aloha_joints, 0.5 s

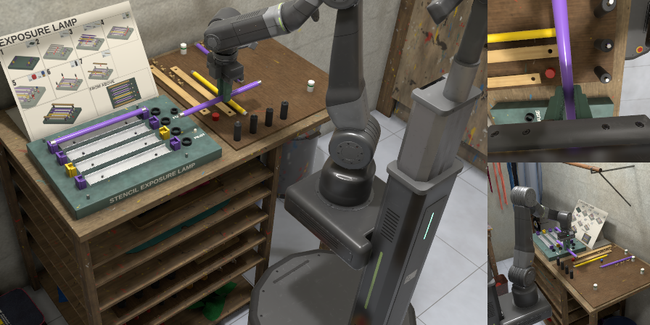R joints -31 20 98 0 63 -59, 430 149 121, 0 -1 -100, -100 0 0, 15. Torso joints 354. Base. Camera -714 1057 1135, 57 -50 -65, -62 -78 5
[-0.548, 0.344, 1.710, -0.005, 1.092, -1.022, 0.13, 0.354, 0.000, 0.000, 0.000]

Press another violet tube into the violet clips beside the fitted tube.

[-0.717, 0.510, 1.471, 0.004, 1.162, -0.849, 0.00, 0.354, 0.000, 0.000, 0.000]
